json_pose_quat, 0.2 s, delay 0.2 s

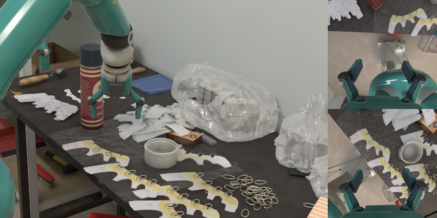R 512 -36 148, 13 19 -97, 83 -56 0, 96. L 402 175 240, 0 0 -100, 0 -100 0, 96. Camera -165 -1064 718, 57 71 -41, 79 -61 5
{"right": {"position": [0.512, -0.036, 0.148], "rotation": [0.054, -0.877, -0.467, -0.102], "gripper": 0.096}, "left": {"position": [0.402, 0.175, 0.240], "rotation": [0.000, 1.000, 0.000, 0.000], "gripper": 0.096}}

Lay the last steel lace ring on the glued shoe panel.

{"right": {"position": [0.511, -0.041, 0.152], "rotation": [0.050, -0.880, -0.464, -0.092]}}
